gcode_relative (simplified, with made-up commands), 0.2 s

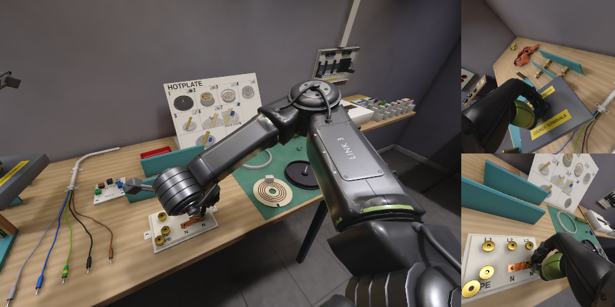R 411 -142 897, 0 1 -100, 75 -66 -1, 4, tips 15 37 125, 23 54 125, 6 57 125, -10 40 66, -22 39 60. L 651 248 1047, -1 0 -100, -39 -92 0, 9, tips 15 -35 124, 24 -59 125, 6 -58 125, -10 -43 56, -22 -41 51. Base. Head -32 36. Camera 97 -46 1323, 69 -43 -59, -53 -85 0

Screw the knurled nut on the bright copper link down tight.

T1 G91 G1 X1.1 Y0.6 Z-0.7 A0.0 B-0.2 C-25.7 S7.1
T1 M100 (index) 0.1 1.6 0.2
T1 M100 (middle) -0.1 0.8 1.3
T2 G91 G1 X0.0 Y0.5 Z0.0 A0.0 B0.0 C0.0 S0.0
